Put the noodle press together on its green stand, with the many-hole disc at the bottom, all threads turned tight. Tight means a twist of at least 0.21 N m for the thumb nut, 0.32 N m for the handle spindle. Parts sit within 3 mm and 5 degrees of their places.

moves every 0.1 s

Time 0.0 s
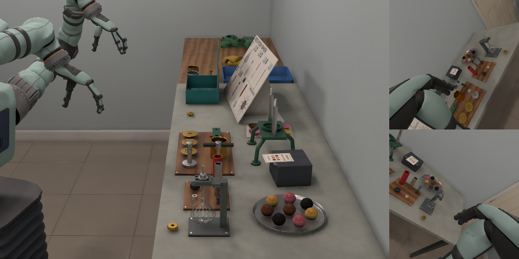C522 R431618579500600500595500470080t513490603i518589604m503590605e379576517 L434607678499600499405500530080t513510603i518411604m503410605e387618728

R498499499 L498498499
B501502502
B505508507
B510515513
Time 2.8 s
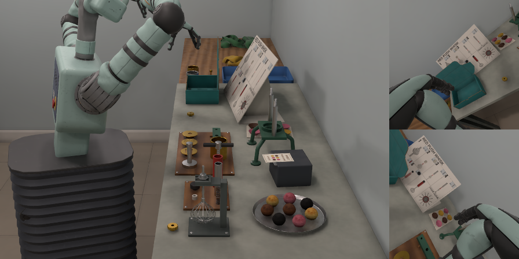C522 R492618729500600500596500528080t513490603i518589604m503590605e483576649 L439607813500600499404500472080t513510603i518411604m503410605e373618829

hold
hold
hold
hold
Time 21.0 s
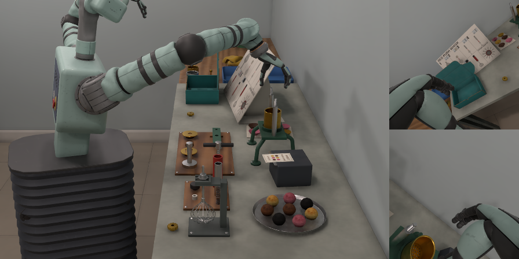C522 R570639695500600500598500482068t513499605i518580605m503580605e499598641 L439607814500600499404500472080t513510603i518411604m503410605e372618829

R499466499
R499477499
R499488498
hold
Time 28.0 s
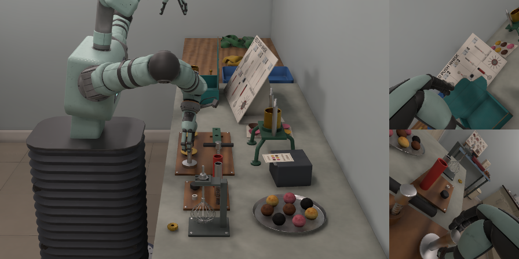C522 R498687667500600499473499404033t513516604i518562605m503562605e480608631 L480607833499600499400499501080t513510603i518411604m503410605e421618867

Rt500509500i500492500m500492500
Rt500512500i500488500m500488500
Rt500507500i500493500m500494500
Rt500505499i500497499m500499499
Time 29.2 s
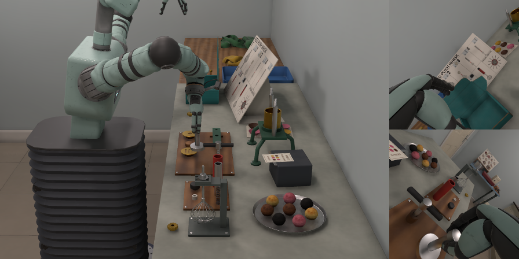C522 R506673676499600500496500400011t513528604i517551605m503551604e481599638 L480607833499600499400500501080t513510603i518411604m503410605e421618867

R527472526500482499500
R529473524501482499500
R531474522501482500500
R532474520500482500500
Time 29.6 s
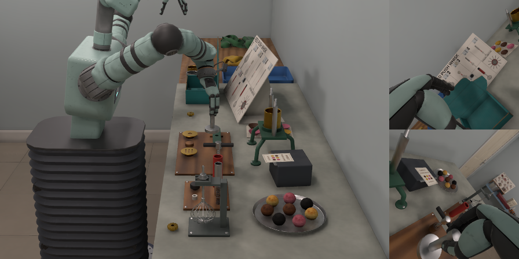C522 R520662687499600500523500403010t513528604i517551605m503551604e482592649 L480607833499600499400500501080t513510603i518411604m503410605e421618867

R534475518500481499500e503495515
R536476516501481499500
R537477513501482499500
R539477510501482499500
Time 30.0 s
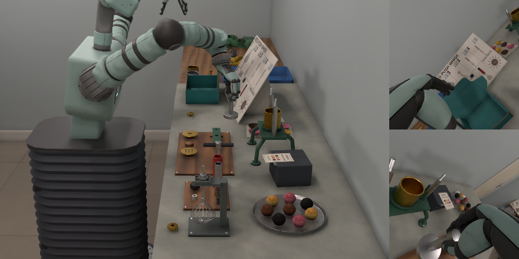C522 R536652695499600500550500413010t513528604i517551605m503551604e483590655 L480607833500600499400500501080t513510603i518411604m503410605e421618867

R540478507501481499500
R541480504500482499500
R542482501500482499500
R543485499501482499500
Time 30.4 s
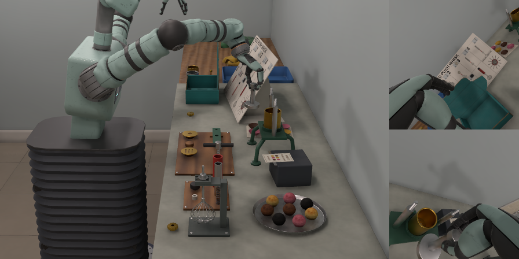C522 R555644697499600500572501430010t513528604i517551605m503551604e485591659 L480607833500600499400500501080t513510603i518411604m503410605e421618867

R541490496501483499500
R536496493501484498500
R525503493501488498500
R514508493500492499500
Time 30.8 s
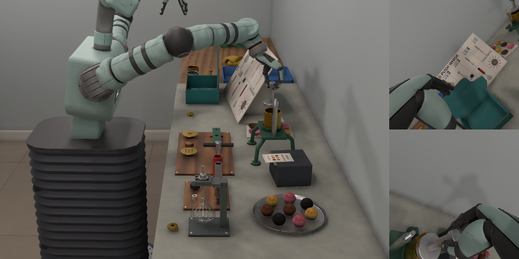C522 R569645696499600500585501447010t513528604i517551605m503551604e489597661 L480607833499600499400500501080t513510603i518411604m503410605e421618867

R505506496500496499500
R500501498
hold
hold
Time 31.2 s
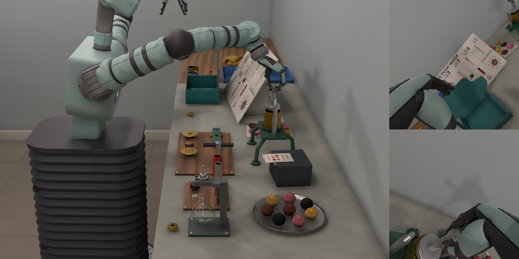C522 R570646695500600500586500449010t513528604i517551605m503551604e490599660 L480607833500600499400500501080t513510603i518411604m503410605e421618867

R498500499498500498500
R498501499495500497500
R498501499
R498502499
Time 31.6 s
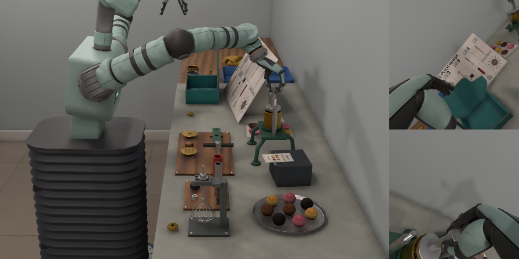C522 R570647695503600496586495449010t513528604i517551605m503551604e490598661 L480607833499600499400499501080t513510603i518411604m503410605e421618867

R498502499
R498503499
R498505499
R499508499
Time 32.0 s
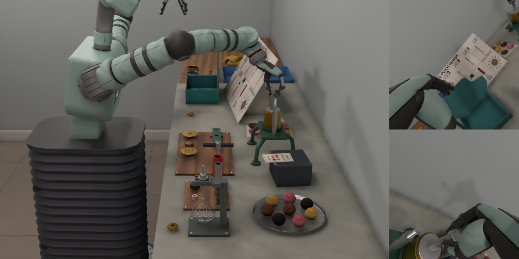C522 R570650695503600496586496449010t513528604i517551605m503551604e490599661 L480607833499600499400499501080t513510603i518411604m503410605e421618867

R499511499
R498514499
R498517499
R499518499
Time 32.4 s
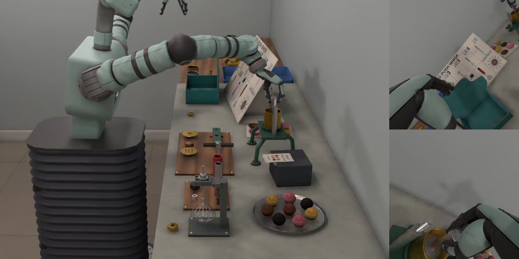C522 R570658695503600496586496449010t513528604i517551605m503551604e492602660 L480607833499600499400499501080t513510603i518411604m503410605e421618867

R499516499
R498513499t500506498m500498499
R498508499
R498505499
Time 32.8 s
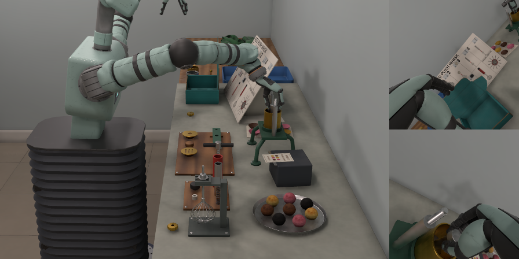C522 R570664695503600496586496449010t513527604i517551605m503551604e493606660 L480607833499600499400499501080t513510603i518411604m503410605e421618867

hold
R499499499
R499499499
hold
R499500499t500505499i500496499
Rt500502500i500499500m500499500
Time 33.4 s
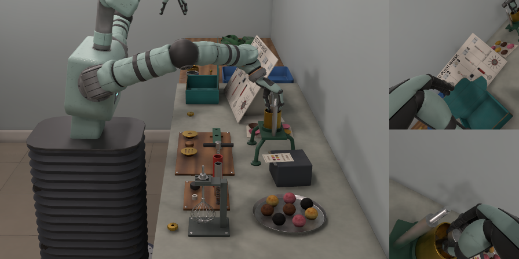C522 R570665695503600496586495449010t512527604i518551605m503550604e493606660 L480607833500600499400500501080t513510603i518411604m503410605e421618867

Rt500499500i500501500m500501500
Rt500499500i500502500m500502500
Rt500498500i500502500m500502500
Rt500497500i500503500m500503500
Rt500496500i500504500m500504500
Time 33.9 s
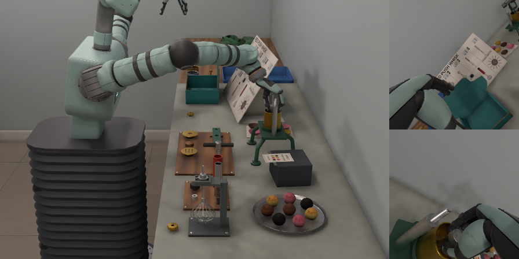C522 R570665695502600496586496449015t512525604i518553605m503553604e493606660 L480607833499600499400499501080t513510603i518411604m503410605e421618867

Ri500504500m500504500
Rt501497500i500504500m500504501
hold
R499497499
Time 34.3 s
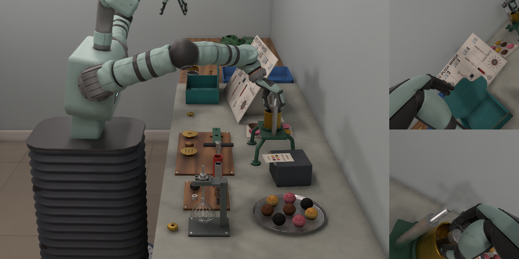C522 R570665695503600496586496449023t513522604i518558605m503557605e493606660 L480607833500600499400500501080t513510603i518411604m503410605e421618867

R499489499t500499501
R498481499
R495477500500498500500
R490477503500496500500
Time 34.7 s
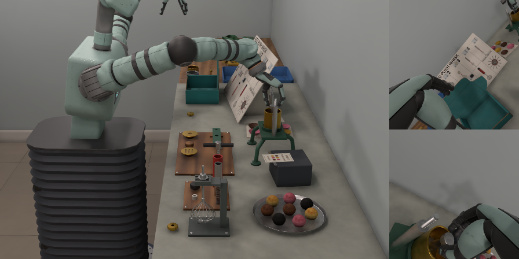C522 R569658696503600496587495450025t513520605i518558605m503558605e492603659 L480607833499600499400499501080t513510603i518411604m503410605e421618867

R480487508500495500500
R470499513500493501500
R464510516501491501500
R461517518501490501500e496501487
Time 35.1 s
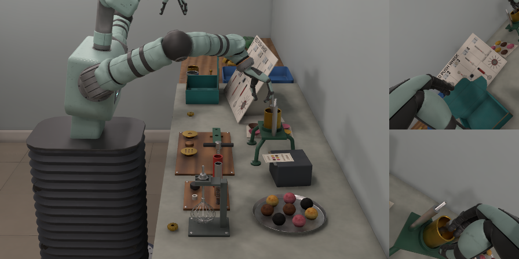C522 R558658701503600496591496460025t513521605i518558605m503558605e488598655 L480607833499600499400499501080t513510603i518411604m503410605e421618867

R460522518501490502500e499506488
R460525518502489502500
R462528517502489502500
R463530516501489502500
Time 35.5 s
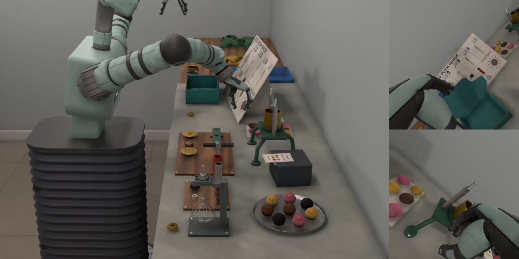C522 R541669709502600498597498475025t513521605i518558605m503558605e488601651 L480607833499600499400499501080t513510603i518411604m503410605e420618867

R465532516501489501500
R467533515502490501500
R471533512501490501500
R477532510501491501500
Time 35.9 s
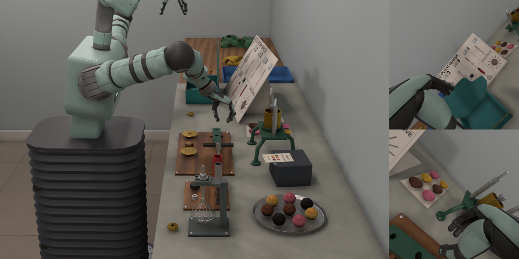C522 R527684716501600499600499491025t513521605i518558605m503558605e491607652 L480607833499600499400499501080t513510603i518411604m503410605e420618867

R485526506501493501500
R492519502501495501500
R496510500
hold
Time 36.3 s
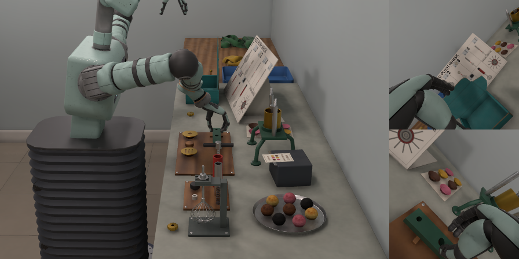C522 R523693718500600500600500499025t513521605i518558605m503558605e493612653 L480607833499600499400499501080t513510603i518411604m503410605e421618867

hold
hold
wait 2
R500498499
hold
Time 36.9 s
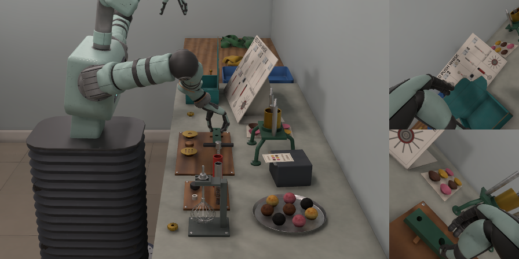C522 R523693718500600501600500499025t513521605i518558605m503558605e493612653 L480607833499600499400500501080t513510603i518411604m503410605e420618867

R500499500
hold
hold
R498500499499500499500t500497499i500502500m501503500
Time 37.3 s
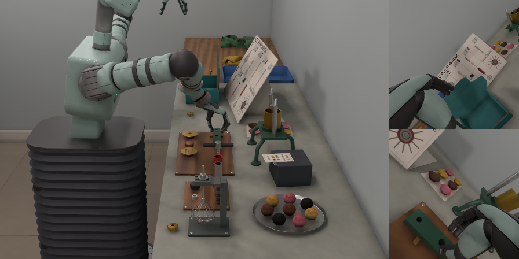C522 R523693718500600501600500499025t513521605i518558605m503558605e494613653 L480607833500600499400500501080t513510603i518411604m503410605e420618867

R498502499t500492499i500508500m501508500
R498506499t500492500
R499509499m500505500
R499510499
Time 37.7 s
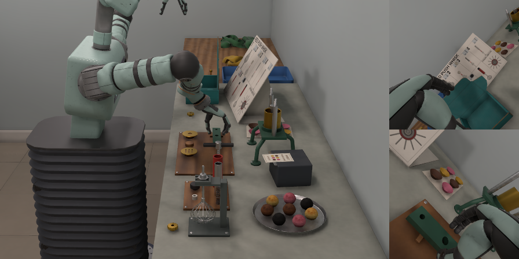C522 R523696718500600500600500498040t512513604i518566605m504565605e494614654 L480607833500600499400500501080t513510603i518411604m503410605e420618867

R499510499
R499508499
R499504499
R499501499
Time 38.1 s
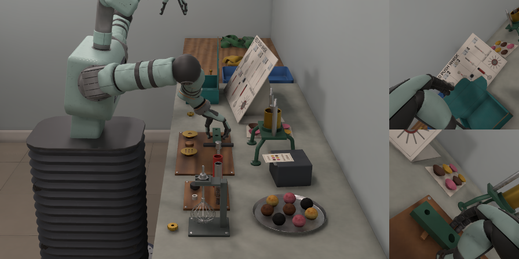C522 R523700718500600500600500498041t512512605i518566605m504566605e495617655 L480607833499600499400500501080t513510603i518411604m503410605e421618867

hold
hold
Rt500504500i500498500m500498500
Rt500510500i500492500m500492500
Rt500512500i500488500m500489500
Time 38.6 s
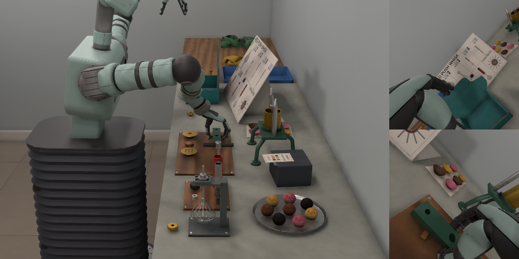C522 R523700718501600500600499499035t512516605i518564605m504563605e495617655 L480607833500600499400500501080t513510603i518411604m503410605e420618867

Rt500502499i500499500m499500500
Rt501508498i500496499m500499499
Rt502516495i500492497m500497498
R499497499t502520494i500488497m500494498
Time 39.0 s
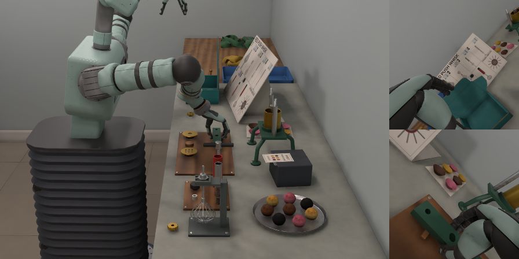C522 R523700718501600500600499499025t513521604i518559605m503560604e495617655 L480607833500600499400500501080t513510603i518411604m503410605e420618867

R500489499
R501478499i499488497m500494499
R505466496
R510457493
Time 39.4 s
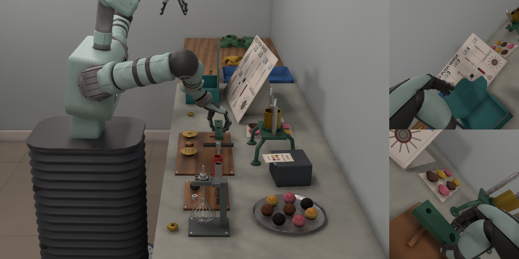C522 R525690717500600500600500498025t513522604i518559605m503560605e493612653 L480607833499600499400499501080t513510603i518411604m503410605e420618867

R517453490
R522453488
R525455486
R527457484
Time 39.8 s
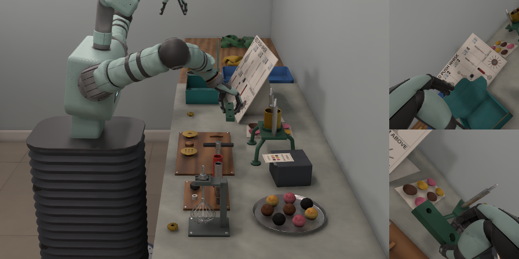C522 R535670712500600500600500499025t513522604i518559605m503560605e487602646 L480607833499600499400499501080t513510603i518411604m503410605e420618867

R529459484
R531460483
R532462482
R533463482
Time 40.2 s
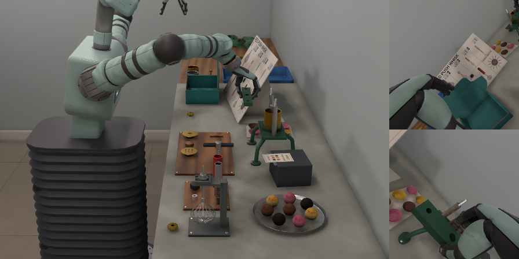C522 R550654705500600500600500499025t513522604i518559605m503560605e483598644 L480607833500600499400500501080t513510603i518411604m503410605e420618867

R534465482
R535469481
R532477481
R528485484
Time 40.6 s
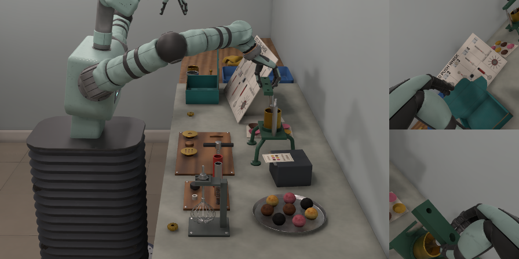C522 R565643697500600500600500499025t513522604i518559605m503560605e485598647 L480607833500600499400500501080t513510603i518411604m503410605e420618867

R519497489
R509506494
R503505497
hold
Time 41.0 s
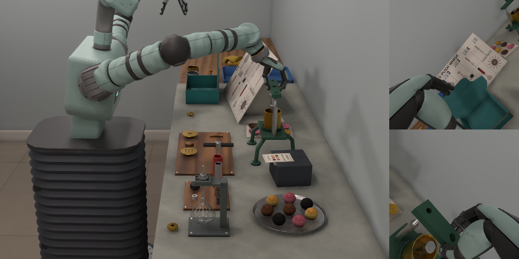C522 R570645695500600500600500499025t513522604i517559605m503560605e487600649 L480607833499600499400499501080t513510603i518411604m503410605e420618867

Rt500517495m501493498
hold
hold
hold
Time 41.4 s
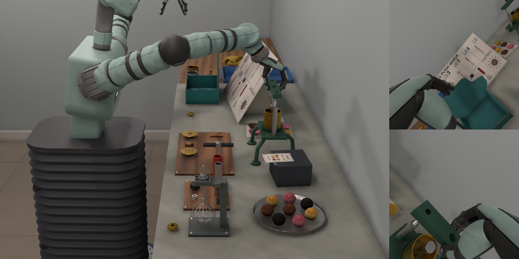C522 R570645695501600500600499499025t512522604i518559605m504559605e487600649 L480607833499600499400499501080t513510603i518411604m503410605e420618867

R498498499
R497498499
hold
hold
hold
